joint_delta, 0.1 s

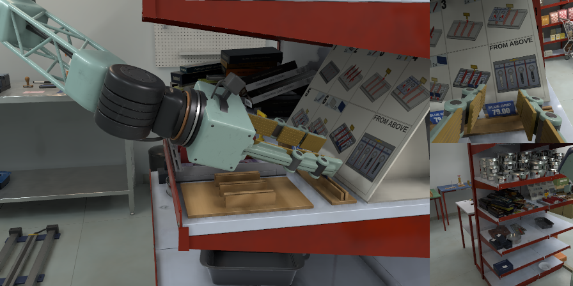R joints 47 58 53 82 51 98, 1044 -718 382, 94 12 -33, 1 -94 -34, 55. Torso joints 21. Base. Camera 745 -1328 599, 18 94 -29, 98 -18 0

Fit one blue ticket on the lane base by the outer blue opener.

R499501505508497491500 B500500500
